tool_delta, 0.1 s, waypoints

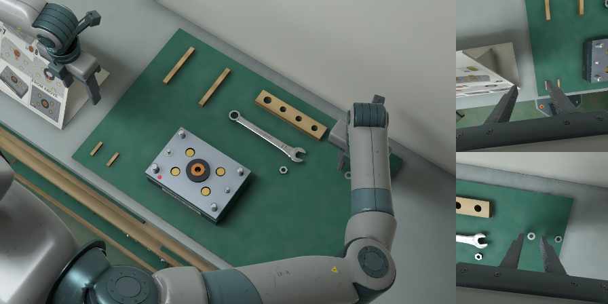R 244 1611 659, 0 100 0, 82 0 -57, 38. L -367 1483 809, -1 100 0, 82 1 -57, 68. Base. Camera 1658, -2 92 40, 100 3 0

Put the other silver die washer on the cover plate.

R500499511501500500500 L500500500499500500500 B500500500
